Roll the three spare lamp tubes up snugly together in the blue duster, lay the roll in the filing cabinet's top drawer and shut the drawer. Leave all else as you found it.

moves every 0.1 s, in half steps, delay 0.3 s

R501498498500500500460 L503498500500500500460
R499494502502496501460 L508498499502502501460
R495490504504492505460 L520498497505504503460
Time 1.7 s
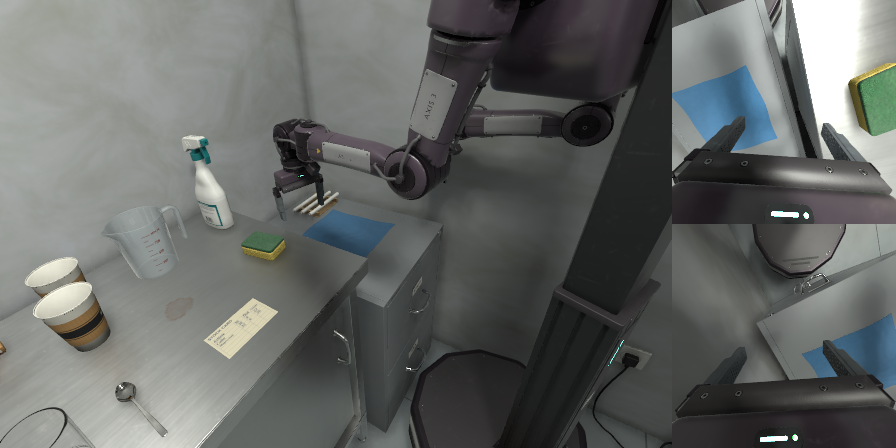C533 R563627491500600500417500445110e633564433 L462615449500600500417500445110e526561384

R487480508507486507500 L537498492507510507500
R481468513510478510460 L558498487512516511460
R476460517512472514460 L569498486512518514460
R473460517514470515460 L569498486514518515464
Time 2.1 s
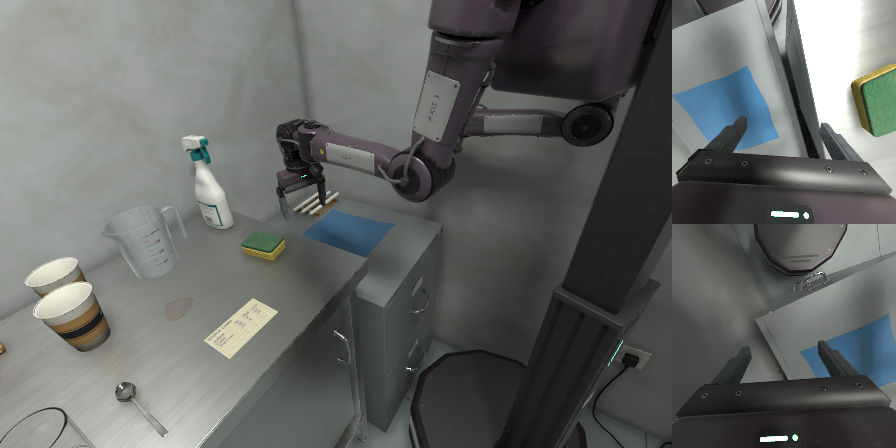C533 R561625492497600503420499440082e633564433 L466615448497600503415499448090e530562381

R470460518515470513473 L568498487514520515500
R469460520516470512500 L570500488511520515500
R469456520517470510500 L568500487510518514500
R468454521517472510500 L569498486508518513500
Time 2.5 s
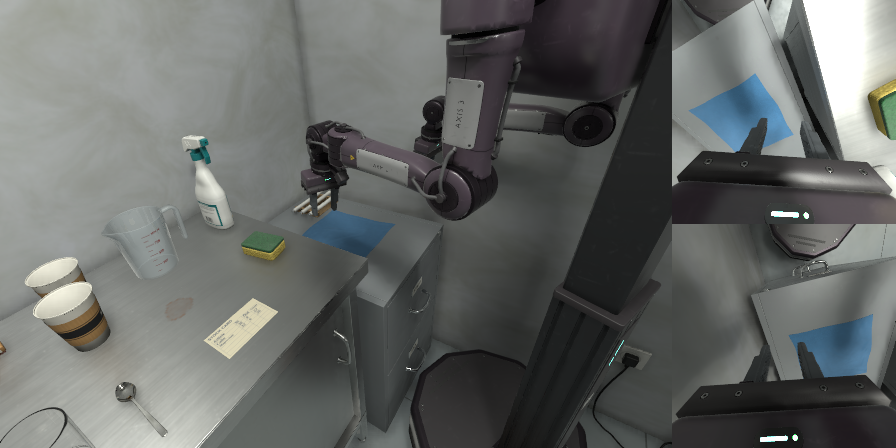C533 R556618496487599510434499425031e633564432 L479615446489598513409495459041e540564369

R465448522517472510500 L572498485503518510500
R461444524520472510500 L573500483497520508500
R456438527521472508500 L572502482492520504500
R455434529521472508500 L572502482490518500500
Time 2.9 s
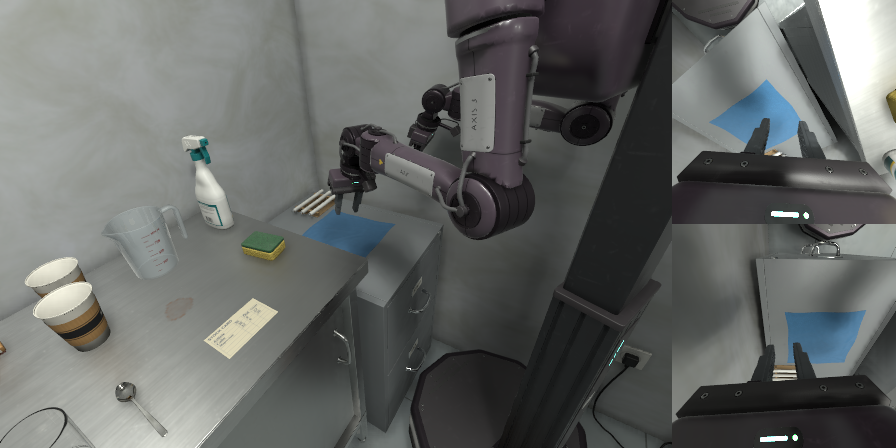C533 R548606501475595519454506411026e632563435 L496614442480596522405486474040e543560347

R452428530521474508500 L573502481487518498500
R452428530520474507500 L573502481484518498500
R461440524518478506500 L560502484485514497500
R476460517514486505500 L543500489490510497500
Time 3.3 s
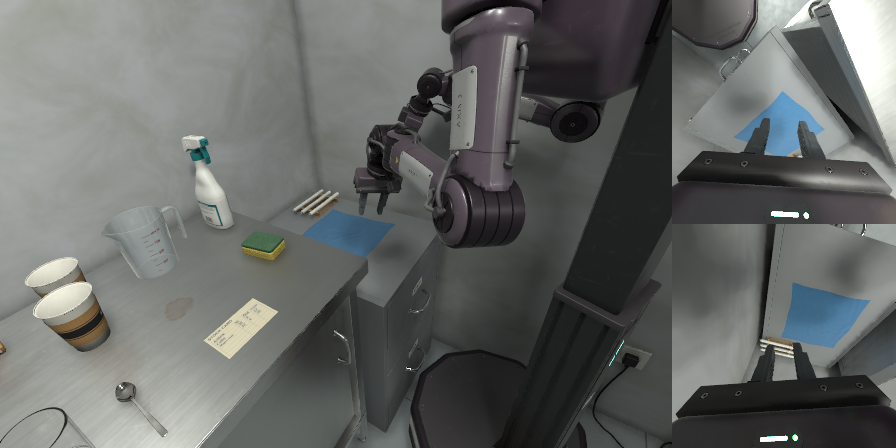C533 R538594507465590527471517406026e630563440 L510615439481597518402484487040e535557340

R489476509508492503500 L526498494494506498500
R498490503 L510498497
L504500498
hold
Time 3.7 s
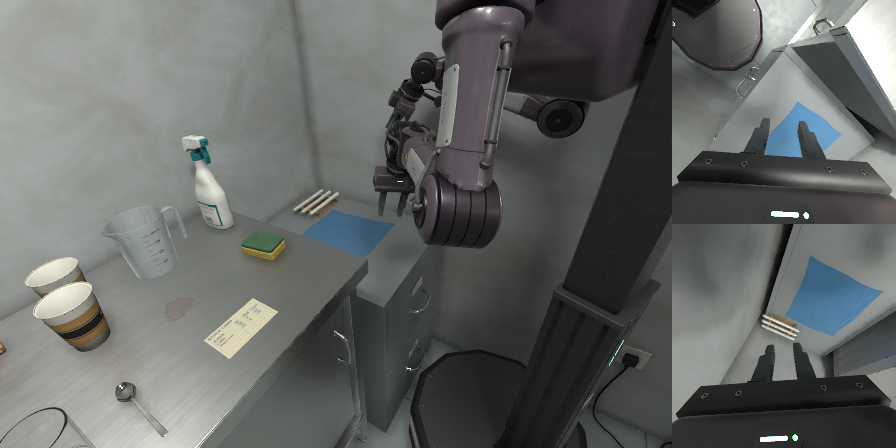C533 R531583512458585532484528405026e625562445 L522615436484598511401484498040e529556340

hold
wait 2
R502498497 L504498498
hold
R504498498
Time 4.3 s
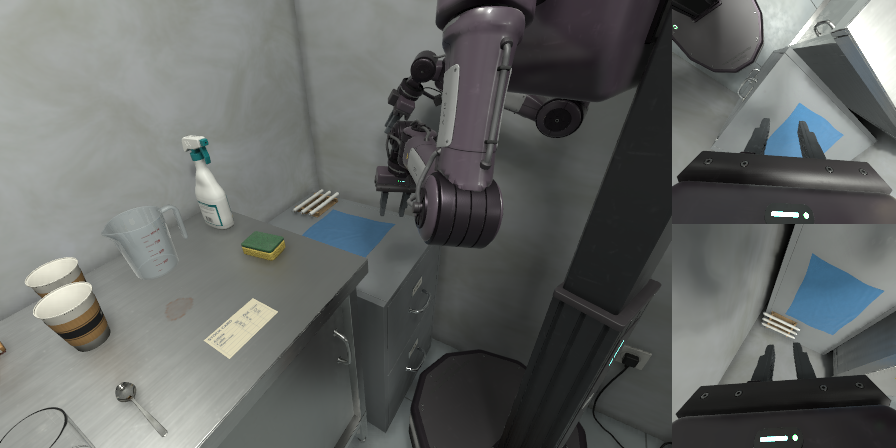C533 R530582512458585532484528405026e625562446 L522615436485598510401485499040e529557340

hold
hold
B500500501
B500500506
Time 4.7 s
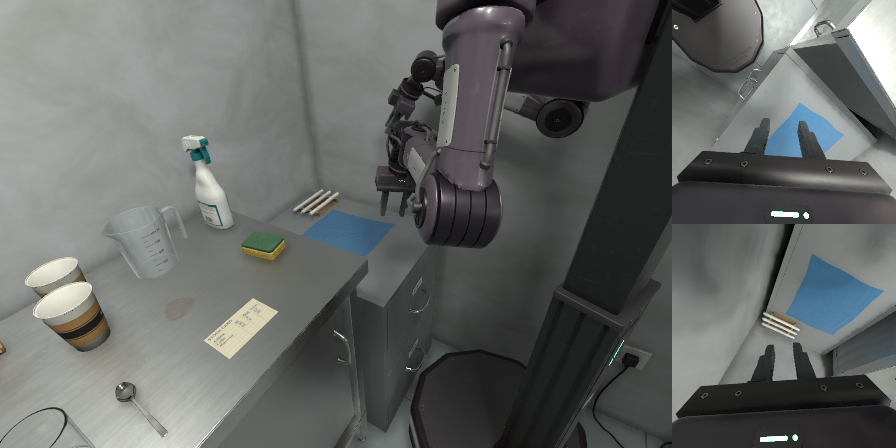C533 R531582512458585532484528405026e625562445 L522615436485598510401485499040e529556340

B500500515
L501498498 B499499526
B499499536
B499498544
B499498552
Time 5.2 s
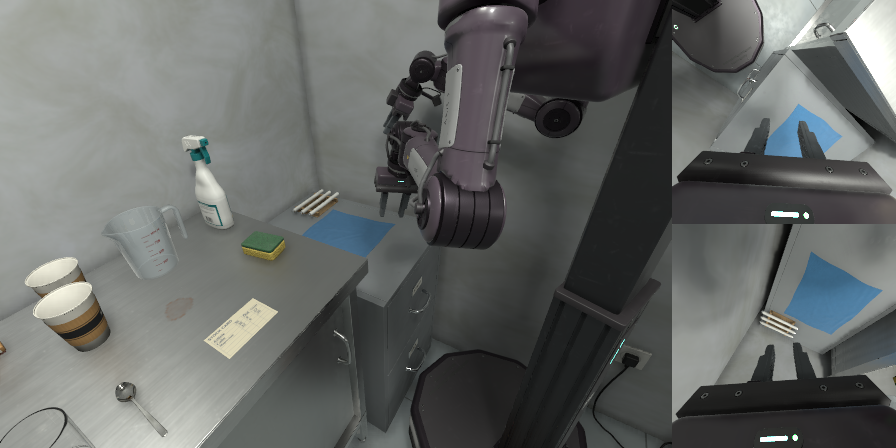C533 R528582511457585531486528405026e624562446 L521615434484598510401485496040e530556338

B499498560
B499498566
B498498571
B498498575
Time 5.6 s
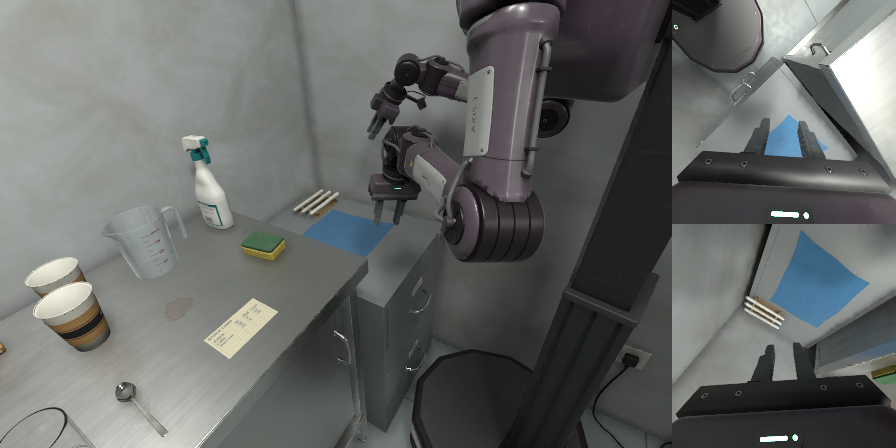C533 R513582500453585525499528404026e616562449 L516615424483598508403485483040e538556330

B498498577
B499497578
B499497578
B498497576
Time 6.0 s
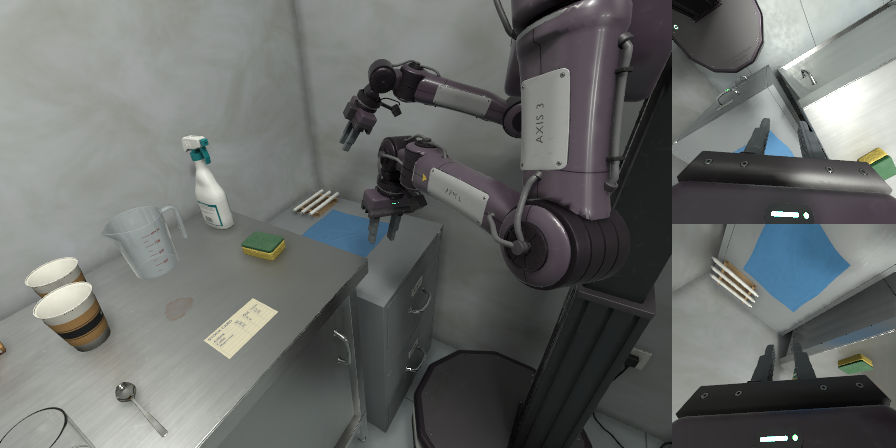C533 R491582479449585515520528406026e603562451 L511615405482598504408485463040e552556318

B498498573
B499498569
B499498564
B499498558
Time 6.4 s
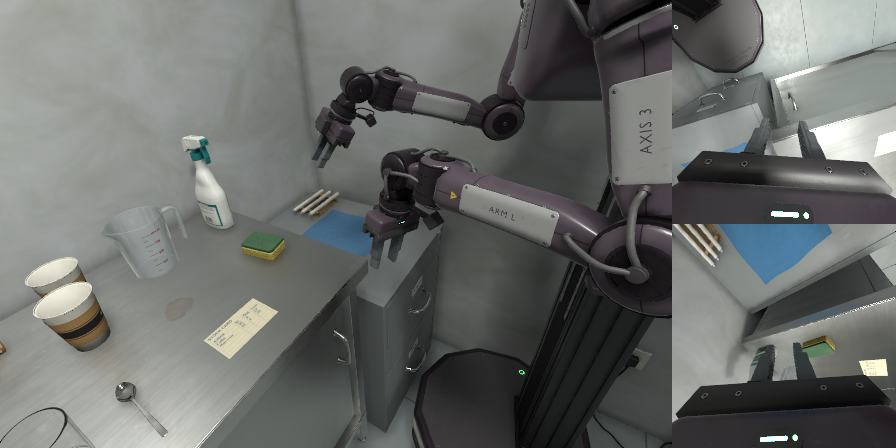C533 R473582451447585502541528413026e589562451 L510615385482598500420485442040e571556310

B499499550
B499499541
B499499531
B499499522
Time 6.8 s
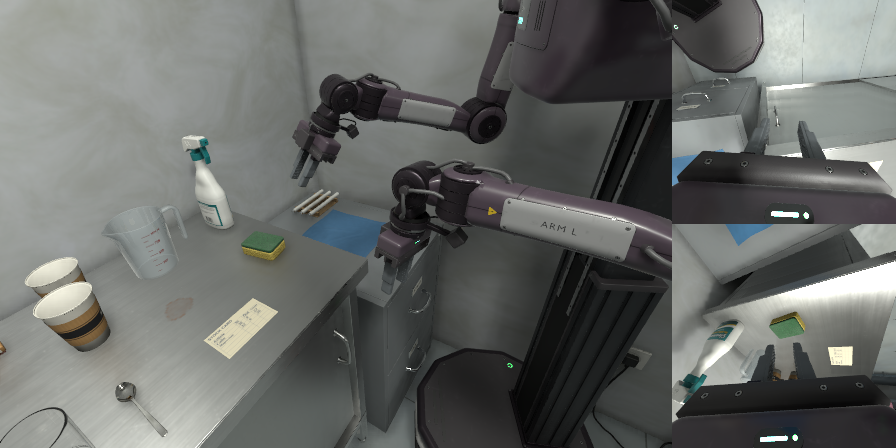C533 R463582422448585491559528425026e575562447 L514615365482598496435485426040e591556306

B500499512
hold
hold
hold
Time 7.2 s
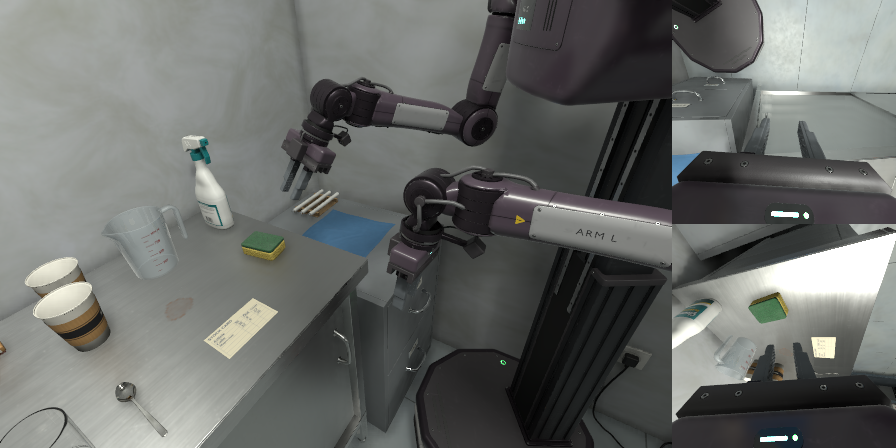C533 R461582411449585486565528430026e571562446 L517615358483598494441485421040e597556305

hold
hold
R502500504
R495504524506500499500
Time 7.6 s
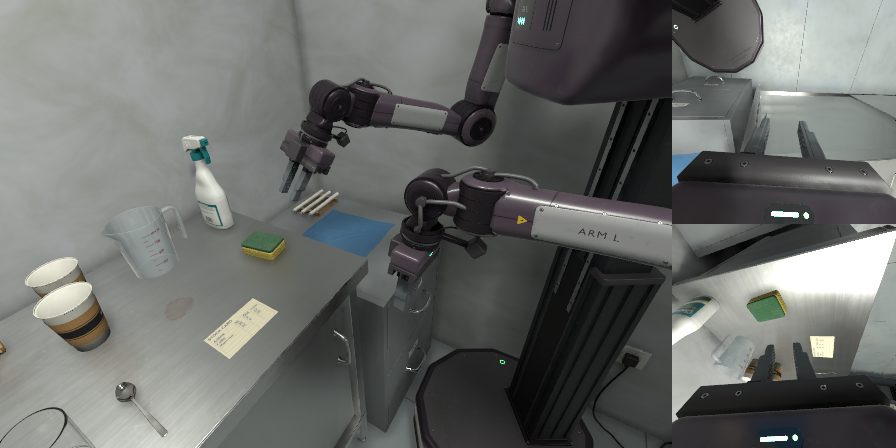C533 R461582411449585486566528430026e571562446 L516615358483598494441485420040e597557305

R483512562514500498500
R472518608521500495500e481494523
R467520653527502493500e476492530
R468516693531502490500e470488545
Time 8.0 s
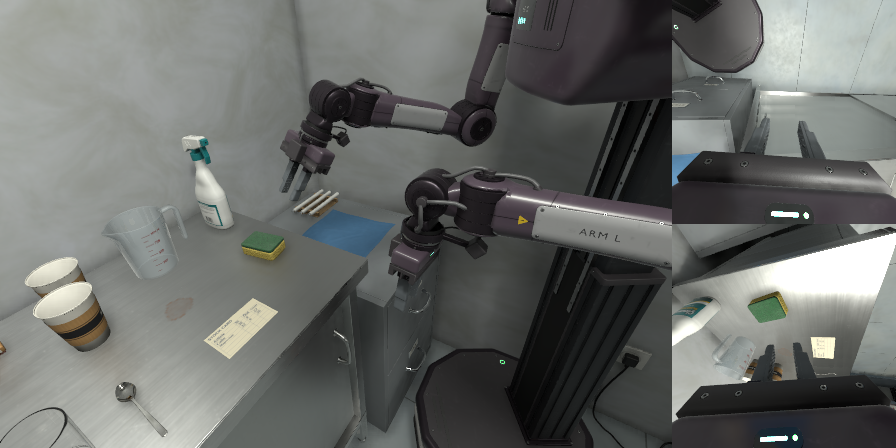C533 R461583413449585487566529431026e571561446 L517615358483598494441485420040e597556305

R475508725534502487500e463482555
R490496746533504482500e461476561
R508484751530504479500e462470564
R524472748524504480500e465466566
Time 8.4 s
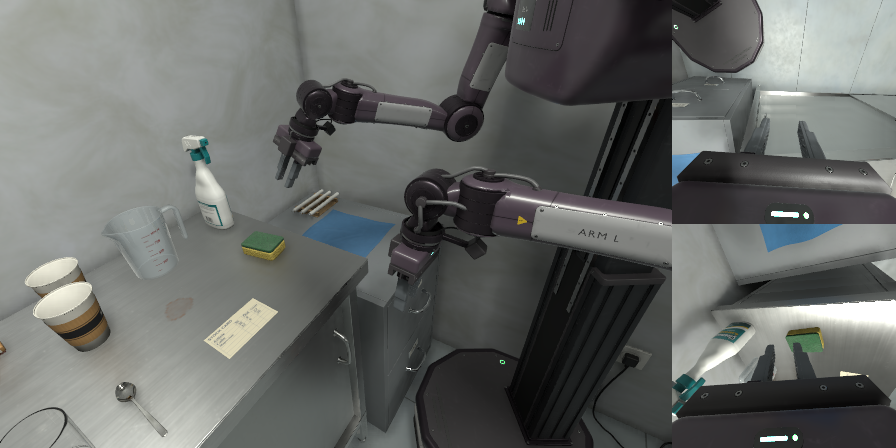C533 R453587444454589505567539437026e566560453 L517615358483598494441485420040e597557305

R542464731518504481500e469464564
R555460706511504481500e473462559
R562460675506502485500e476462554
R559464638501500488500e484466547
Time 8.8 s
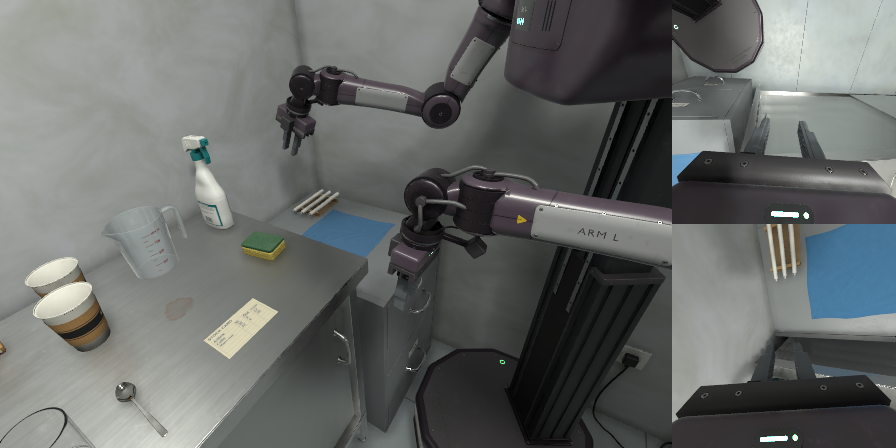C533 R453585499468591525572541444026e558554466 L517615358483598494441485420040e597556305

R552470603499500492500e488472538
R541478571499500494500e491478526
R523486536
R511492513
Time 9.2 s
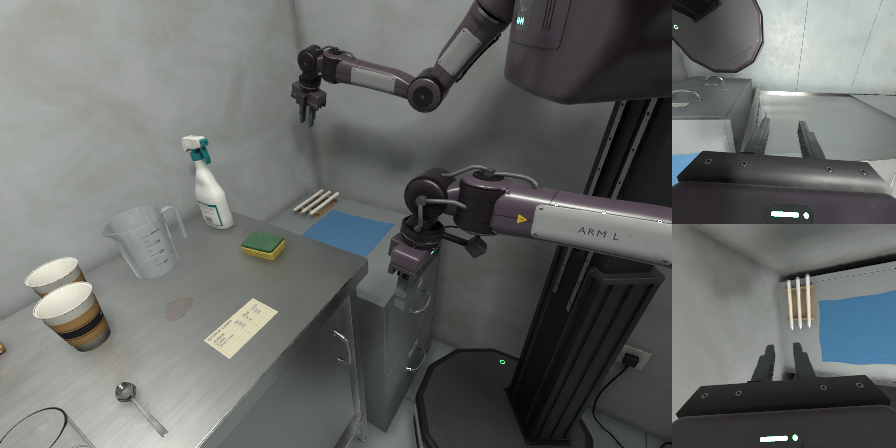C533 R465577539479593529576534445026e553546478 L517615359483598494441485420040e597556305

hold
R502498497
hold
hold
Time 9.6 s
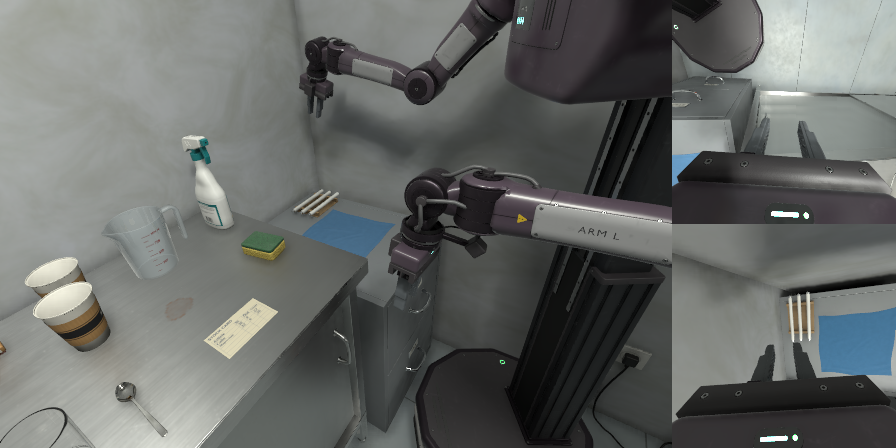C533 R471574549481594528577532445026e552544481 L517615359483598494441485420040e597556305

hold
hold
R502496494
hold
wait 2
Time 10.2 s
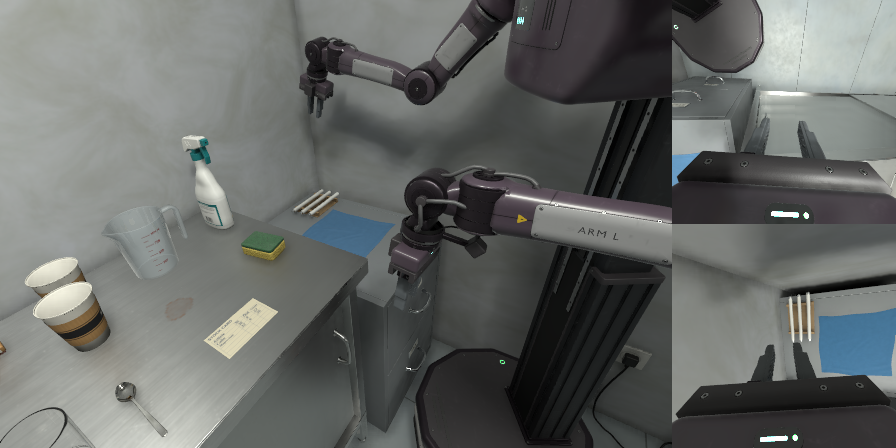C533 R471574549481594528577532445026e552544481 L517615359483598494441485420040e597556305

R502498497 L501500498
R502504497e496504502 L501506498e498510503
R502512497e496512502 L501514498e498518503
R502518497e496520502 L503520500e499524504
R502524497e496526502 L501526498e499530504
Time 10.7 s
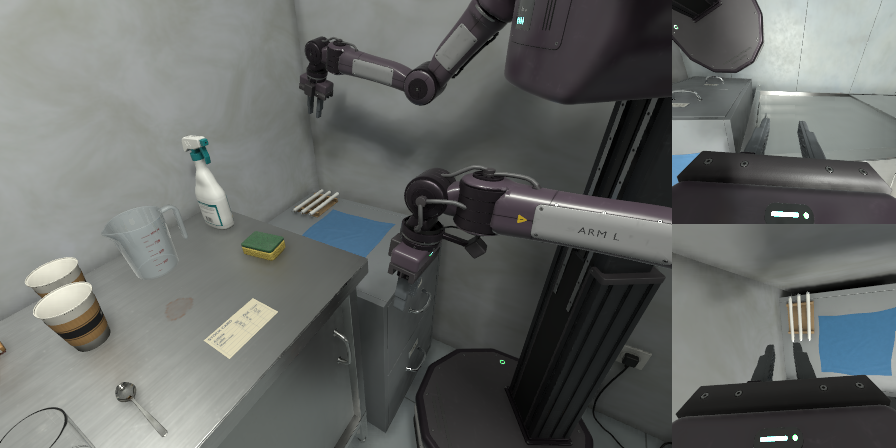C533 R471574549481594528577532445026e552544481 L517615358483598494441485420040e597556305

R502532497e496532502 L502534497e499538504
R503540500e497536500 L502542497e499542504
R503546500e497538500 L503548500e498542503
R502544497e497538500 L503546500e498542503
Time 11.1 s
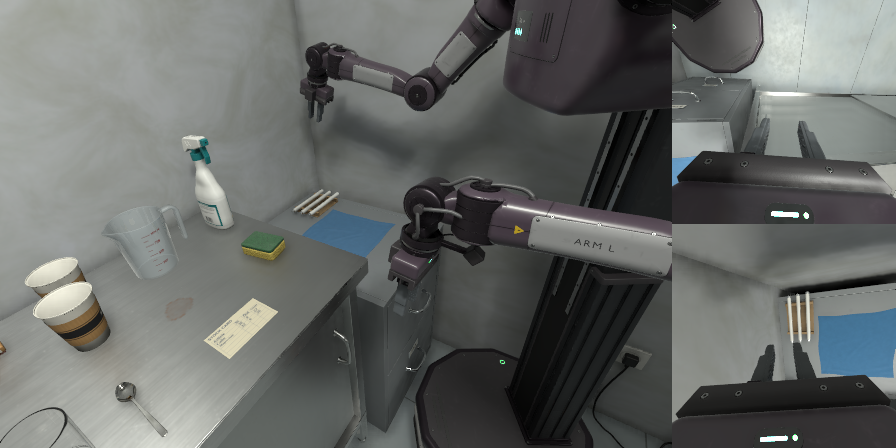C533 R471579549481594528577532445026e552548481 L517620359483598494441484420040e597561305

R502542497e499538502 L502544497e498542503
R502536497e496538502 L502540497e499542504
R504534498e496538502 L501538498e498542503
R502536497e496538502 L501538498e498542503
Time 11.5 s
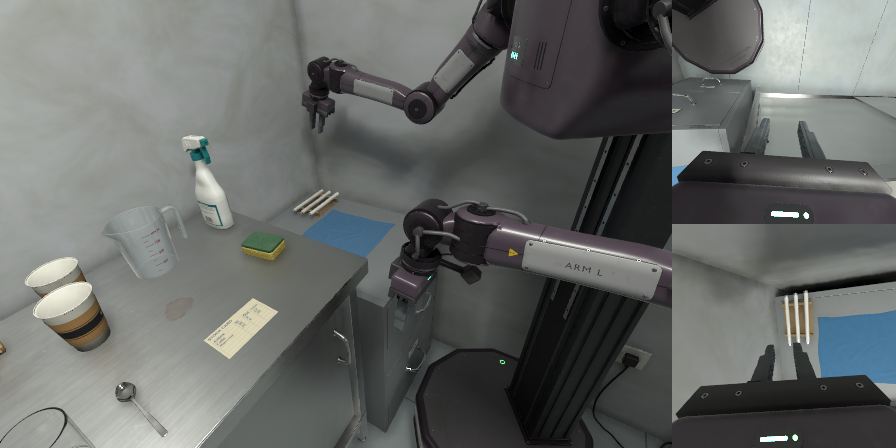C533 R471589549481594528577532445026e553558481 L517630359483598494441485420040e597570305

R502538497e496538502 L501540498e498542503
R501536498e496536502 L501538498e499542504
R501538498e496536502 L501538498e499542504
R502536497e496536502 L504538498e500542503
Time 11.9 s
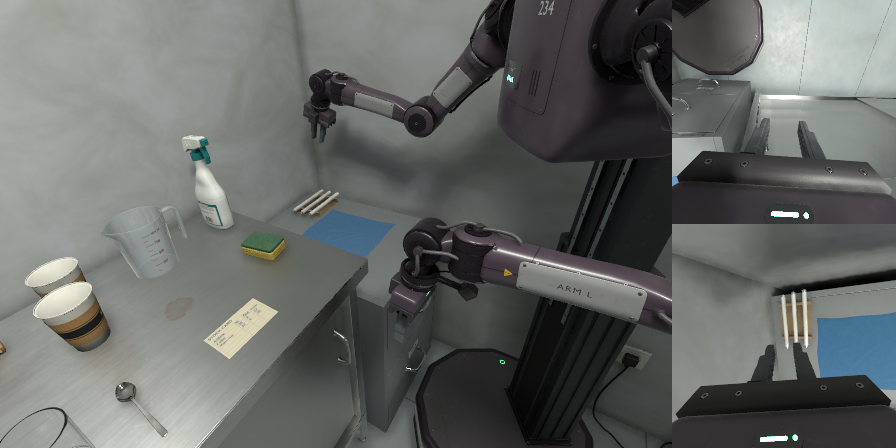C533 R471598549481594528577532445026e553567481 L517639358483598494441485420040e597579305

R502536497e497538500 L504538498e499542502
R502538497e497538500 L501540498e498542503
R502538497e498538503 L500540497e498542503
R501536498e498536503 L501536498e498542503
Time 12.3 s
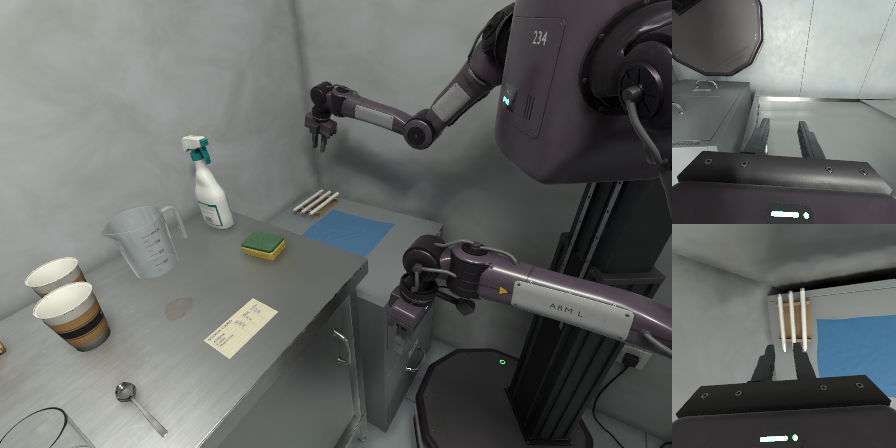C533 R471607549481594528577532445026e553575481 L517648359483598494441485420040e597588306

R503538500e496538502 L501540498e498542503
R503538500e497538500 L501540498e499542502
R502536497e497538500 L501538498e499542502
R502536497e497538500 L501540498e499542504
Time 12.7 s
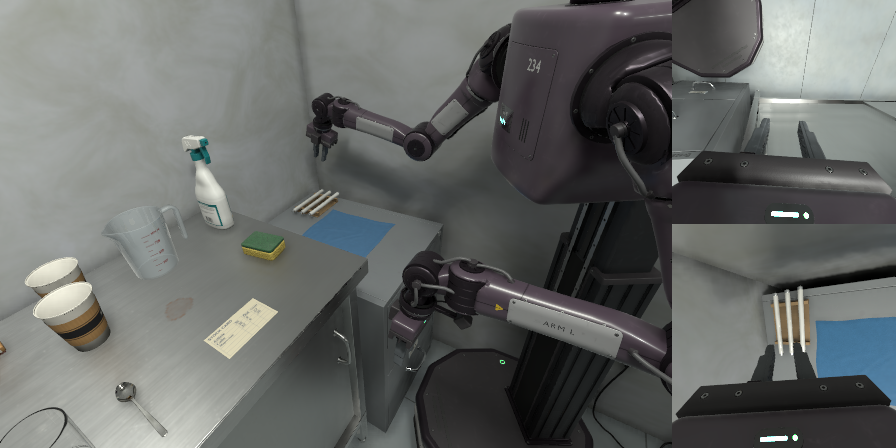C533 R471616549481594528577532445026e553584481 L517657358483598494441485420040e597597306

R502536497e497538500 L503538500e499542504
R501538498e498538503 L503540500e500542503
R501538498e498538503 L501540498e499542502
R503538500e497538500 L502540497e499542504
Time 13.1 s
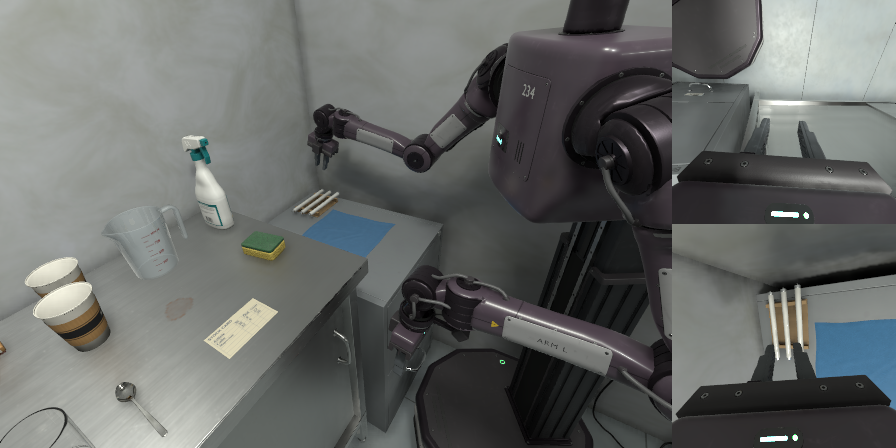C533 R471625549481594528577532445026e553593481 L516666358483598494441484420040e597606306

R502538497e497538500 L501540498e499542504
R502536497e497538500 L503538500e498542503
R503534500e496536502 L501536498e499542502
R501536498e496536502 L501536498e499542502
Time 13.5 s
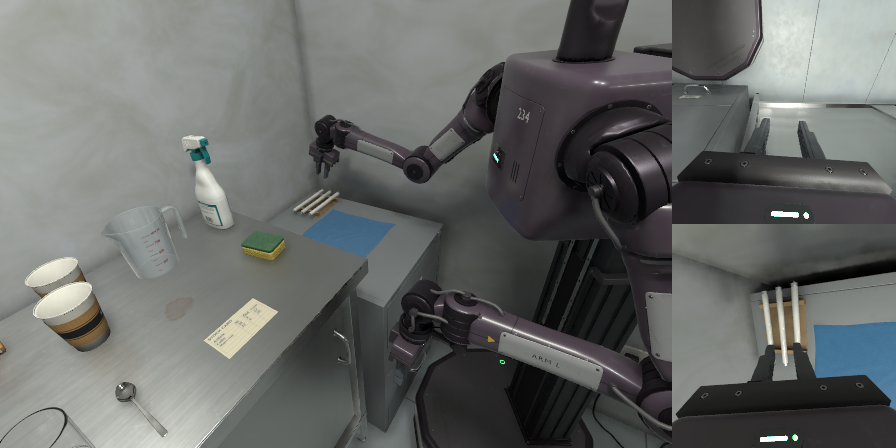C533 R471634549481594528577532445026e553602481 L517675358483598494442485420040e597615306

R502538497e499538502 L501540498e499542502
R502538497e499538502 L501540498e499542502
R501536498e497538500 L501540498e500542503
R501534498e496538502 L501538498e499542504
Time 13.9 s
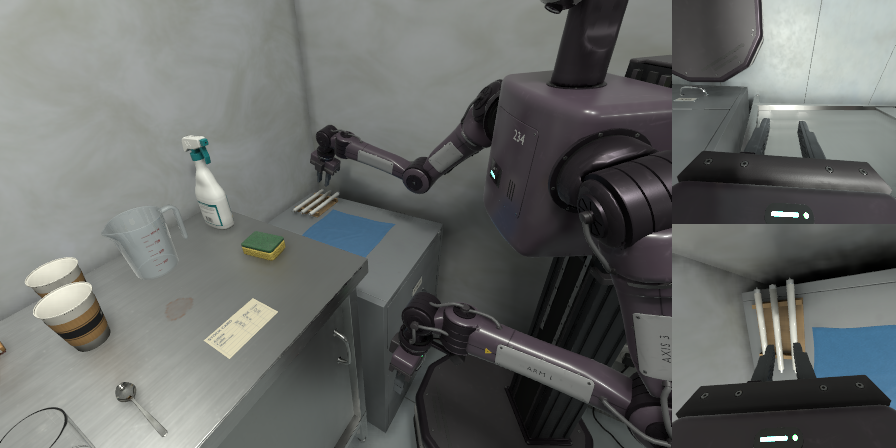C533 R471643549481594528577532445026e552611481 L517684358483598494441485420040e597624306

R501532498e496536502 L501532498e499542504
R503524500e496534502 L503526500e500540503
R502516497e496524502 L503518500e499528502
R502510497e499510502 L501510498e499514502
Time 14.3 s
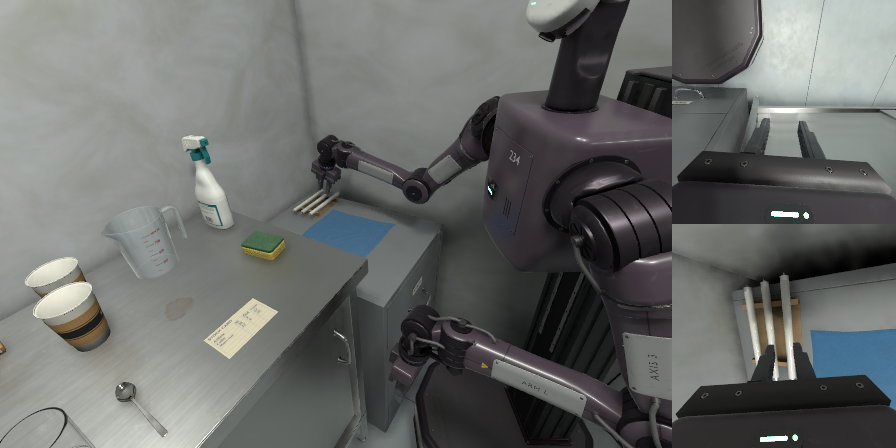C533 R471653549481594528577532445026e552622481 L517694358483598494441484420040e597635306

Le498504503
L501502498
hold
R501498498
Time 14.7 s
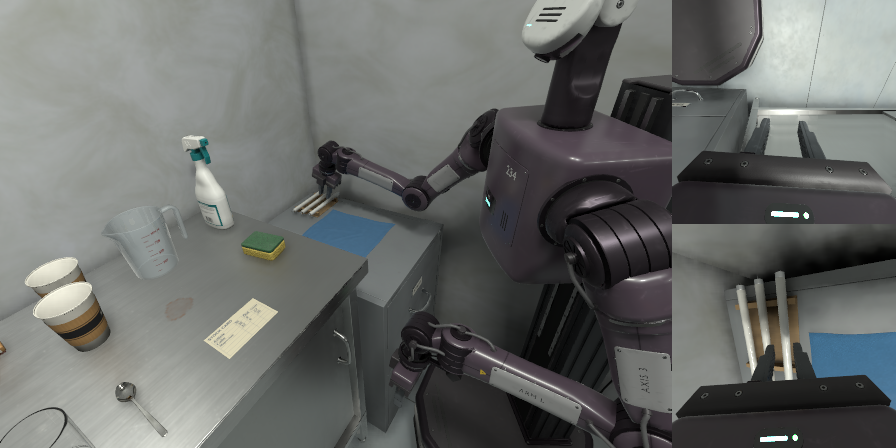C533 R471656549481594528577532445026e552626481 L517697358483598494441485420040e597639305

hold
R501500498
R500504500
R500512503
R498524506
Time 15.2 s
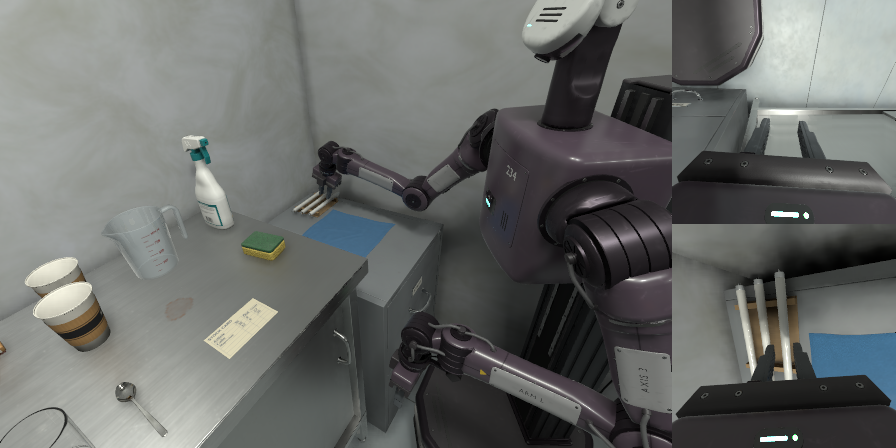C533 R471656549481594528577532445026e552626481 L517697358483598494441485420040e597639305

R499534509500500497500
R497534510
R496532509
R498524506
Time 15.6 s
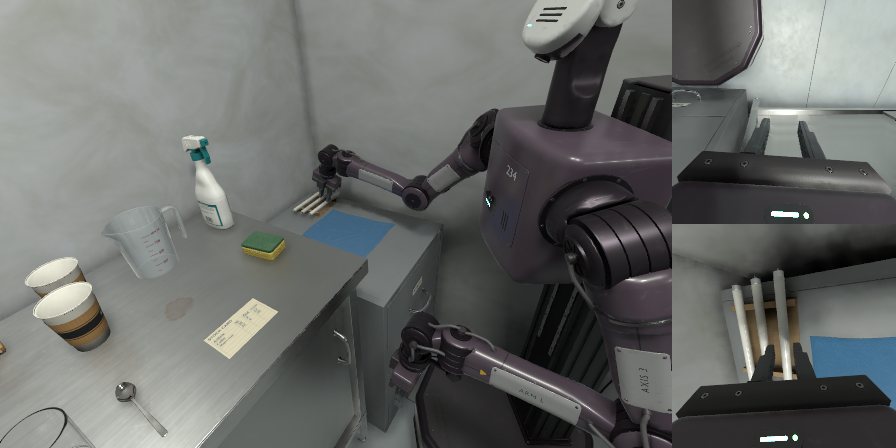C533 R470661550482594528577532445026e552626481 L517697358483598494441485420040e597639305

R499514504500500500497
R500506503500500500496
R502504501
hold
